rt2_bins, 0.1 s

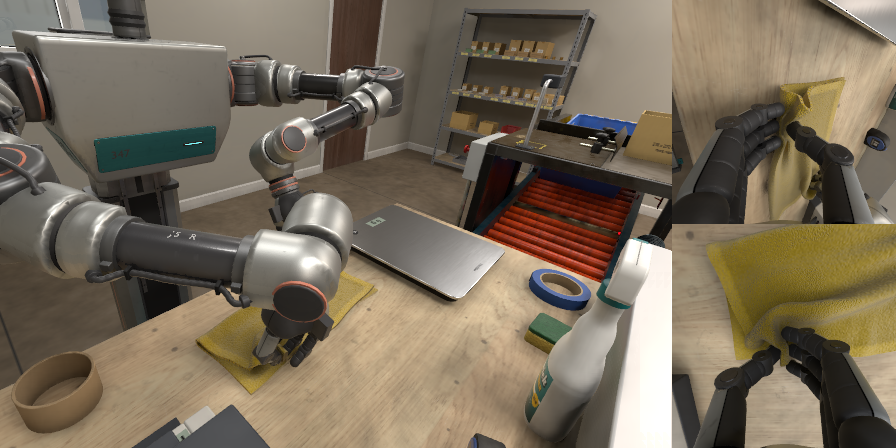R 629 -77 28, -24 -1 -97, -3 100 0, 5, tips 0 -11 145, 23 7 146, 0 11 148, -23 8 146. L 490 121 36, 53 3 -85, 85 5 53, 7, tips 0 12 145, 23 -9 146, 0 -13 148, -23 -10 146. Camera 912 -320 445, -56 68 -46, 74 67 8

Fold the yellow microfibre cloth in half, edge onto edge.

0 128 127 128 128 128 128 221 128 120 128 128 136 128 128 136 128 128 135 128 128 128 128 128 128 128 255 128 128 128 128 128 128 128 128 128 128 128 128
